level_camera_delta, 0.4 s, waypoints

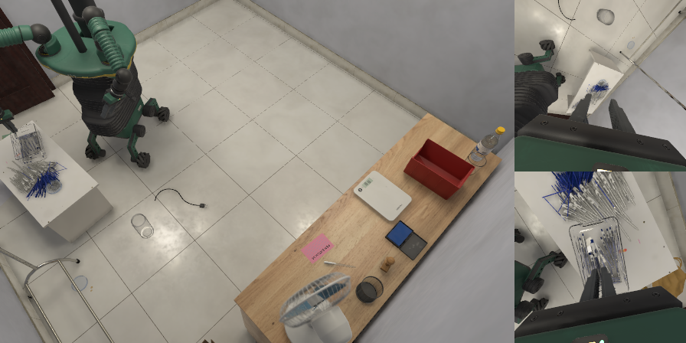R -1537 1709 1360, 1 100 0, -87 1 -49, 8. L -775 1347 1176, -57 81 -16, -33 -40 -85, 40. Base. Camera 1918, -1 85 52, 100 1 0

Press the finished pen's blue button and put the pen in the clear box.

R485508504500503501492 L518491495503495497500 B500500500
